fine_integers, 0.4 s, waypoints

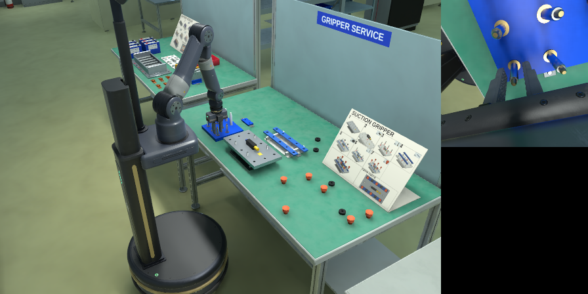R 360 106 49, 0 0 -100, 100 1 0, 28. Base. Camera -440 -1590 1140, 36 76 -54, 89 -46 -5
35964,10608,4896,-22049,-22368,55,2784,0,0,0

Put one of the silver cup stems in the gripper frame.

35975,10657,4892,-22048,-22368,74,7,4,-11,1
